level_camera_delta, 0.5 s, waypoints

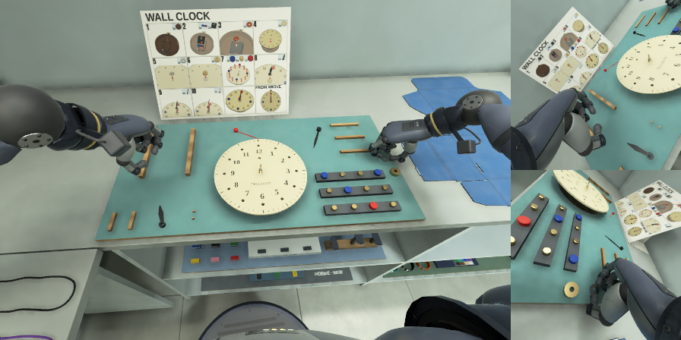R 364 509 419, 0 100 0, -94 0 34, 7, tips 18 30 107, 18 61 108, 6 43 73, -9 40 64, -21 39 58. L -220 377 305, 0 100 0, -36 0 -93, 11, tips 17 -29 107, 18 -65 108, 7 -44 74, -10 -41 66, -21 -39 60. Camera 517, 0 80 60, 100 0 0

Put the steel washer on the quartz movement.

R454457490500499500496t500502499i501496499m500500494r500500496l500501496 L500500500500500500501t501500500i500500500m500500500r500500500l500500500
